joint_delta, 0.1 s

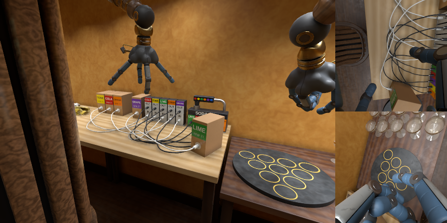R joints 97 107 -129 130 28 -46 -79, 485 -648 278, 48 -34 -81, -66 47 -58, 0, tips 0 22 145, 17 0 179, 0 -24 103, -18 0 179. L joints 15 108 -115 131 84 -71 -21, 455 12 320, 15 15 -98, 70 69 21, 114, tips 0 67 179, 146 0 158, 0 -67 179, -146 0 158. Torso joints 525. Base. Camera -225 -417 429, 88 39 -29, 41 -91 1

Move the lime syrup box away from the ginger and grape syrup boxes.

done
